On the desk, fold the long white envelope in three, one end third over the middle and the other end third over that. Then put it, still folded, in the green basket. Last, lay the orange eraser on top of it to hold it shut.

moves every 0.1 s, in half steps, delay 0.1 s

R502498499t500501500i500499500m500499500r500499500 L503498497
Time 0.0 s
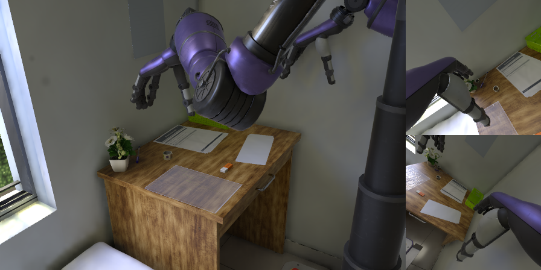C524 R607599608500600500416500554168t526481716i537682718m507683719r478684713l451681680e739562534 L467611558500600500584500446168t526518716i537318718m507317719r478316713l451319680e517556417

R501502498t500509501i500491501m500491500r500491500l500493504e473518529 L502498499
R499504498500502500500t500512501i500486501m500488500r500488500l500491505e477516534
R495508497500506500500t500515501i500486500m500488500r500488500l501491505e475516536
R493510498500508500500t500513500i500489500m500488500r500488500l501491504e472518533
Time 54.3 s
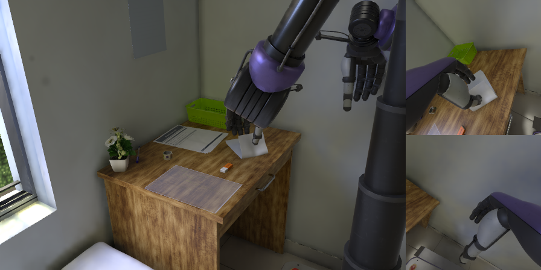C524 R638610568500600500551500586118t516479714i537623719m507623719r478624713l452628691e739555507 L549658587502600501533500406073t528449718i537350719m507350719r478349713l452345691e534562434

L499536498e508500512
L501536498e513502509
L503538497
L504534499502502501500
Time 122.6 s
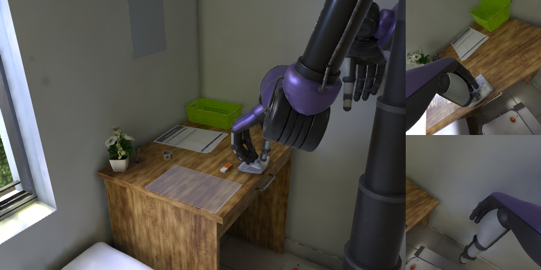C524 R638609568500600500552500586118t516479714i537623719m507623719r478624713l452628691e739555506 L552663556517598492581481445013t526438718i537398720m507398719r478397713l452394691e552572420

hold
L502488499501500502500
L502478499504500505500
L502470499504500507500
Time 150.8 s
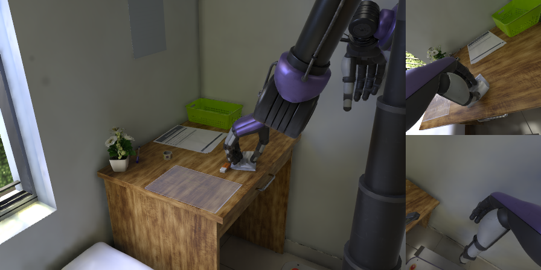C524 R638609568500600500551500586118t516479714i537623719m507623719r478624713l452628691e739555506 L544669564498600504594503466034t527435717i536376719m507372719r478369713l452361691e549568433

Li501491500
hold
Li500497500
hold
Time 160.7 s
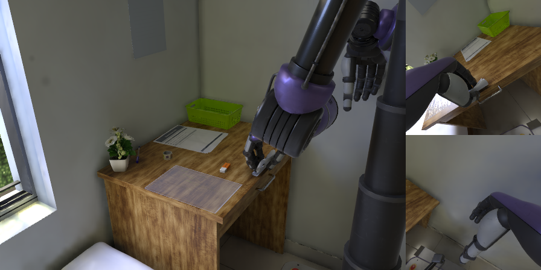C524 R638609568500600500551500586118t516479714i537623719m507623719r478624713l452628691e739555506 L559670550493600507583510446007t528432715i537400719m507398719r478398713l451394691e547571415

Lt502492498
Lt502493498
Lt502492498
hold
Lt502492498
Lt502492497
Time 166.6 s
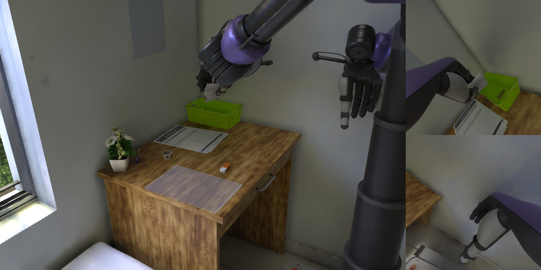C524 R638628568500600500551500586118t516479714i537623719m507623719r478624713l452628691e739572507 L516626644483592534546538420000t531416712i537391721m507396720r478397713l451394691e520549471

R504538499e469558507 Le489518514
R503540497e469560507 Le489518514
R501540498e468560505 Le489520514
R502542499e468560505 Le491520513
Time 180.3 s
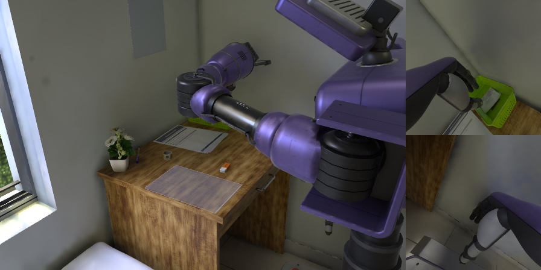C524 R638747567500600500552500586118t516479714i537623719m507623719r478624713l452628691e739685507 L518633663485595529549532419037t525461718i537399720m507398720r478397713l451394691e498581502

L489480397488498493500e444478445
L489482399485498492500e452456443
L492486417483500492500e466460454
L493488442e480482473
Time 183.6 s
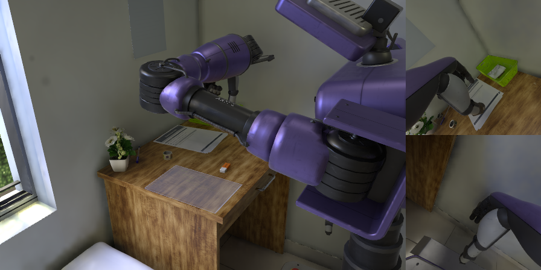C524 R638747567500600500552500586118t516479714i537623719m507623719r478624713l452628691e739685507 L516630616491598518562519424059t526478718i526362720m511424630r483429616l462432605e475567476

L501502454493492498500t500491499i501512487
L503504453494492500500t500490494i502512480e489502484
L503504453493492498500t500490489i502511485e489502484
L502502451495492497500t501492487i502510492e489502482
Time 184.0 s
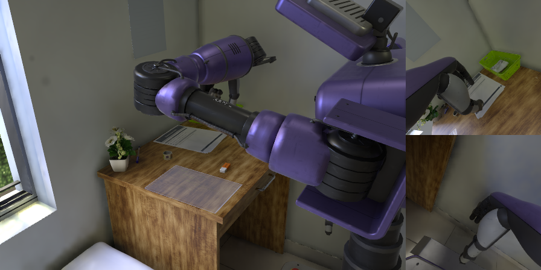C524 R638747567500600500552500586118t516479714i537623719m507623719r478624713l452628691e739685507 L516630606491598516567518428037t527465715i528379702m511424630r483429616l462432605e472566472

L502504451493492498500t500497494i501503498
L501500452494492500500t500497495i500504499
L503502453493492498500t502488491
L503504453493490498500t502489497i501506498m500500498r500500498l501500498
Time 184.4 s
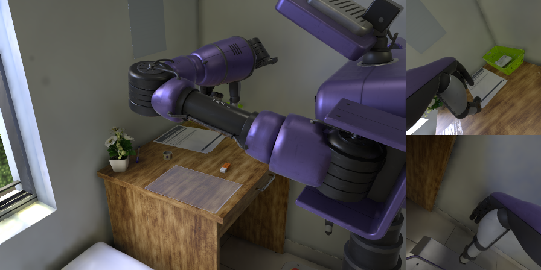C524 R638747567500600500552500586118t516479714i537623719m507623719r478624713l452628691e739685507 L516631595492599515571516432028t527459704i529386698m511424630r483429616l462432605e470565467

L502504451493490498500t500502500i500502500m500500501r500501500l501500500
L505502453493492498500t500502497m500500501
L503502453493492498500r500500501e492504486
L501504454494492500500t501496495e491500484
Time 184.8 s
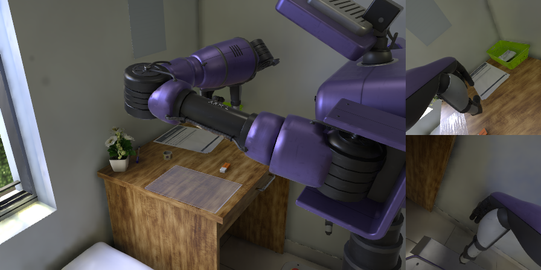C524 R638747567500600500552500586118t516479714i537623719m507623719r478624713l452628691e739685507 L516632585493599512576514437022t528455699i530388698m511424630r483430615l463432605e468566464

L503502453496492499500
L502504451493492498500t501498500
L502502451493492498500t501497500
L503502453493490498500t501490498i501508497m500500497r500499497l500499497e489506482
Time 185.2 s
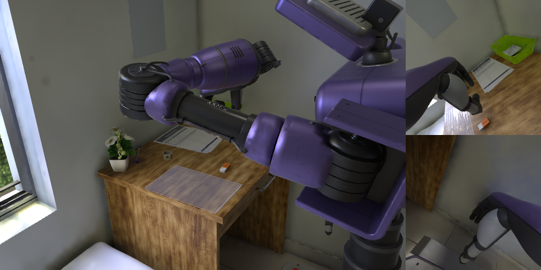C524 R638747567500600500552500586118t516479714i537623719m507623719r478624713l452628691e739685507 L516633574493599511580512442019t529451696i529387698m511424630r483430616l463432605e466565459

L503504453495490497500t500497500i500501500m500499500r500499500l500500499e496482480
L503502453493492498500r500500501e497466474
L502500451494492500500l501501501e495474474
L503504453493492498500i500499500m500500501e494492481
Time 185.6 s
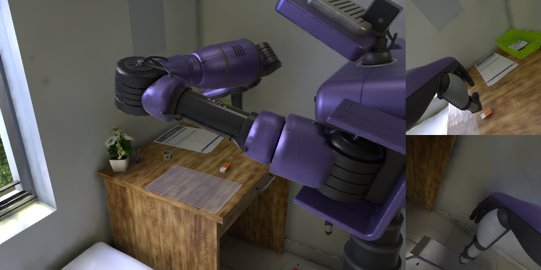C524 R638747567500600500552500586118t516479714i537623719m507623719r478624713l452628691e739685507 L516634564494599509584510447014t529447696i530388698m511424629r483429615l463432604e465560455

L502508458495492497500e496488480
L503510460495492497500e500472477
L502514464493494498500e494488479
L502520470493496496500e489510482
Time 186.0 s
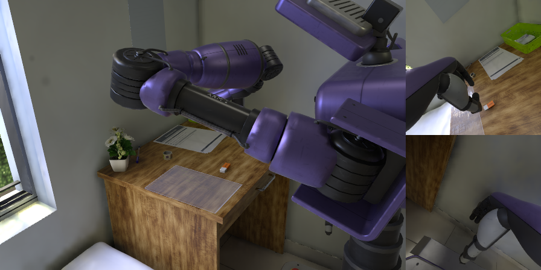C524 R638747567500600500552500586118t516479714i537623719m507623719r478624713l452628691e739685507 L516636555495600508587508452015t529448696i530388698m511424630r483430616l463432604e465554450

L502528477493496496500
L501528483494496495500
L502528487496498495500
L502528491496498495500
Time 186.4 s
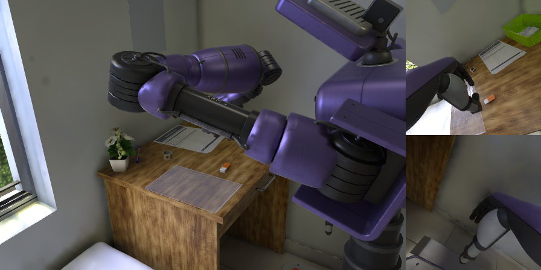C524 R638747567500600500552500586118t516479714i537623719m507623719r478624713l452628691e739685507 L516643550498600505589504454015t529448696i530388698m511424630r483430616l463432604e463556448

L501524496
L502520499498500499500
L501516498498500499500
L501510498
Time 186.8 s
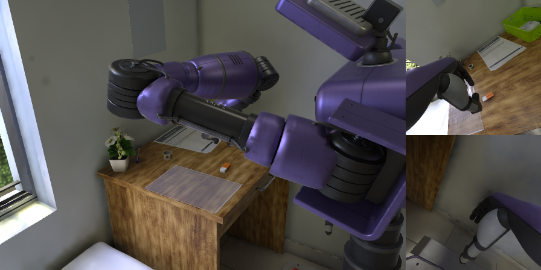C524 R638747567500600500552500586118t516479714i537623719m507623719r478624713l452628691e739685507 L516648549500600502589501455015t529448696i530388698m511424630r483430616l463432604e462560448

L502502499
L504498499500500500500
hold
L502498499
L502502499
L504512501
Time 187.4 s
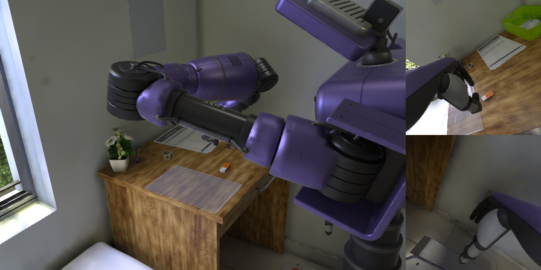C524 R638747567500600500552500586118t516479714i537623719m507623719r478624713l452628691e739685507 L516649549501600502589500455015t529448696i530388698m511424630r483430616l463432604e462561448

L505526503e494522502
L505534503e495524506
L507538502498500501500
L507540502
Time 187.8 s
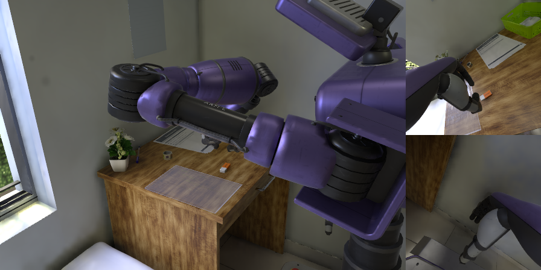C524 R638747567500600500552500586118t516479714i537623719m507623719r478624713l452628691e739685507 L517654550501600502589500455015t529448696i530388698m511424630r483430616l463432604e462563450

L507538504
L507538502
L504538501499500502500
L504534501e498524507
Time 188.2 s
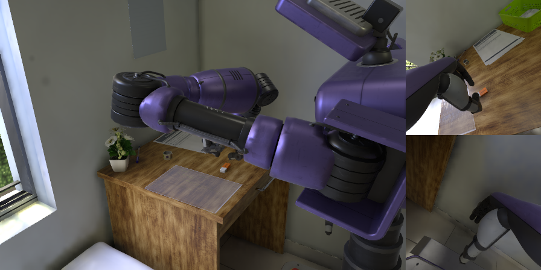C524 R638747567500600500552500586118t516479714i537623719m507623719r478624713l452628691e739685507 L518664550501600501589500455015t529448696i530388698m511424630r483430616l463432604e462569453

L504530501e496520501
L504524501
L504520499
L504518499
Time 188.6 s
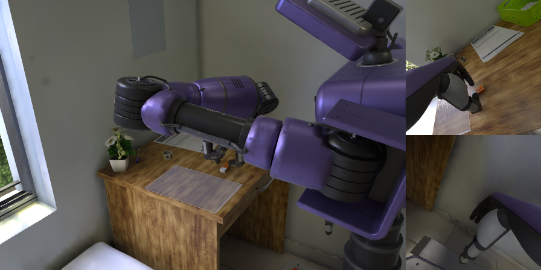C524 R638747567500600500552500586118t516479714i537623719m507623719r478624713l452628691e739685507 L518671551500600500589500455015t529448696i530388698m511424630r483430616l463432604e463572456

L502518499
L502516499
L502514499
hold
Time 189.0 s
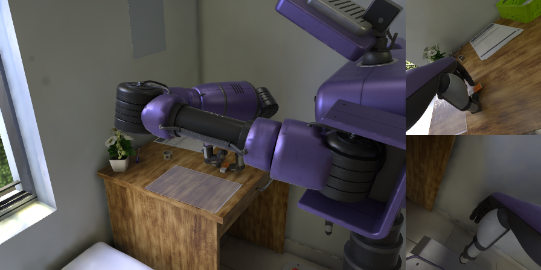C524 R638747567500600500552500586118t516479714i537623719m507623719r478624713l452628691e739685507 L518675551500600500589500455015t529448696i530388698m511424630r483430616l463432604e463575457

L503504497
Li499499501
hold
Lt500495500i500502501
Lt500494500i500503501
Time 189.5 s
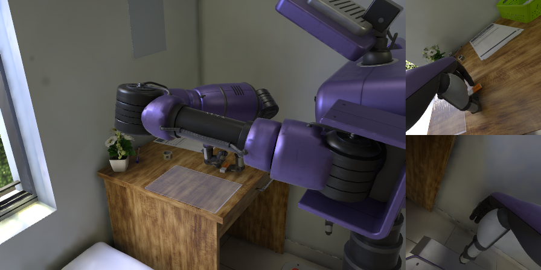C524 R638747567500600500552500586118t516479714i537623719m507623719r478624713l452628691e739685507 L518676551499600501589501455015t529448696i530388697m511424630r483430616l463432604e463576457

hold
Li500504501
Lt500499500i500504501
Lt500499500i500504501
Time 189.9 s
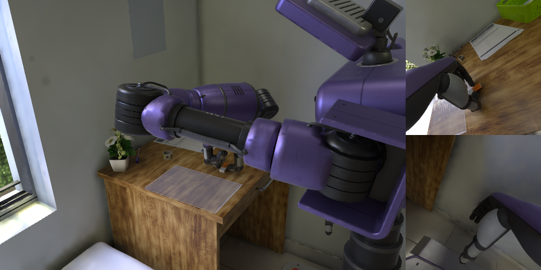C524 R638747567500600500552500586118t516479714i537623719m507623719r478624713l452628691e739685507 L518675551499600501589501455008t529442696i530390697m511424630r483430616l463432604e463576457

Lt500498500i501505501
Lt500498500
Lt500497500i501505500
Lt500500499i500501499
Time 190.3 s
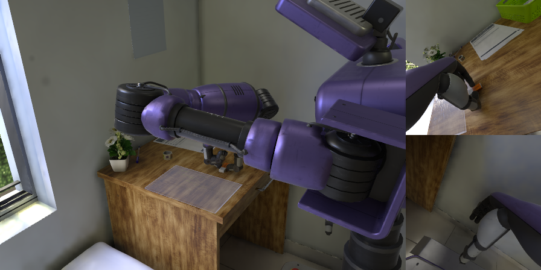C524 R638747567500600500552500586118t516479714i537623719m507623719r478624713l452628691e739685507 L518675551499600501589501455005t529441696i531395698m511424630r483430616l463432604e463575457

Lt500497498i500504498m500500497r500500497l500499497
Lt501494497i501507497m500501494r500500495l501499495
Lr500500495
Lt501493498i501507498m500500494r500500495l501499496
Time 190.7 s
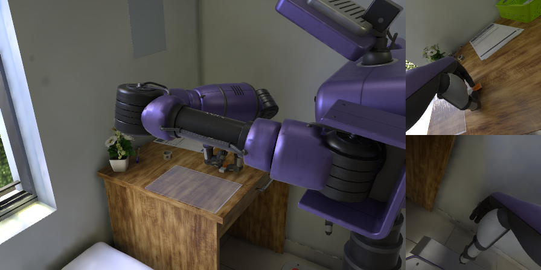C524 R638747567500600500552500586118t516479714i537623719m507623719r478624713l452628691e739685507 L518676551500600501589501455003t529440695i531396697m511424627r483430613l463431601e463576457

Lm500500494r500499495l501499496
Lt501493498m500500494r500499495l501499496
Li501507498m500500495r500499495l501499496
Lm500500495r499499495l500499496
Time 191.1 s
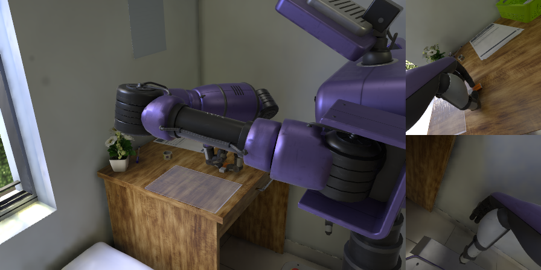C524 R638747567500600500552500586118t516479714i537623719m507623719r478624713l452628691e739685507 L518676551500600500589501455002t530439695i531397697m511424619r483429607l463430596e463576457

Lt501492498m500500495r499499495l500499496
Lm500499495r499499496l500499496
Lm500498497r500498497l500499497
hold
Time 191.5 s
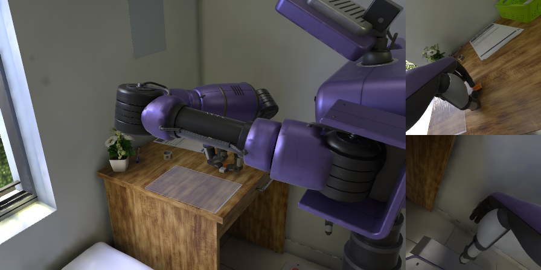C524 R638747567500600500552500586118t516479714i537623719m507623719r478624713l452628691e739685507 L518676551500600500589501455002t530439695i531397697m511424612r483428601l462428591e463576457

Lm500498498r499498498l500499499
Lr499498498
L501496498
L501490498
L502484499
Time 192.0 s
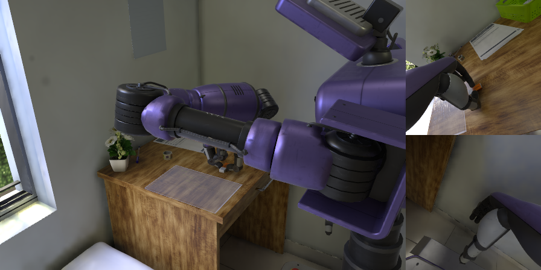C524 R638747567500600500552500586118t516479714i537623719m507623719r478624713l452628691e739685507 L518675551500600500589500455004t530439696i531397697m511421609r482426598l461427589e462576457

L504480499
L504476499
L502470499e497486488
L502454499e499478488
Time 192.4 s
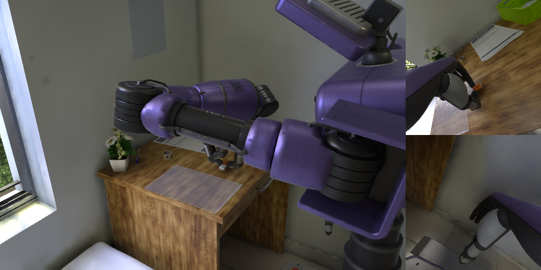C524 R638747567500600500552500586118t516479714i537623719m507623719r478624713l452628691e739685507 L518672551500600500589500455003t530439696i531397697m511421609r482426598l461427589e463574456

L502438499e497476484
L502432499e497474482
L502432501e497468482
L504444501
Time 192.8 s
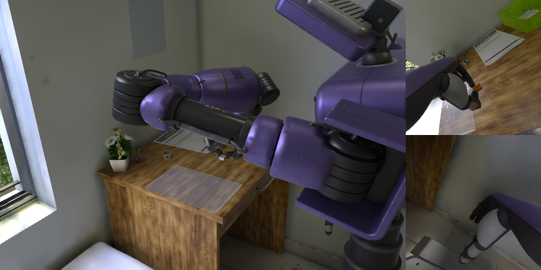C524 R638747567500600500552500586118t516479714i537623719m507623719r478624713l452628691e739685507 L518660551500600501589501455003t530439696i531397697m511421609r482426598l461427589e463566454

L502454499
L501476498
hold
hold
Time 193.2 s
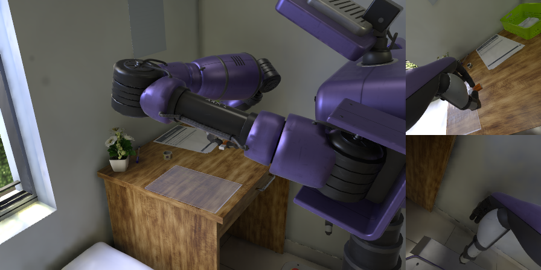C524 R638747567500600500552500586118t516479714i537623719m507623719r478624713l452628691e739685507 L518650551500600500589500455003t530439696i531397697m511421609r482426598l461427589e464560453

L501494518500504500500
L498486544502510501500
L497480574506514505500e504504515
L494476595508518506500e512504528
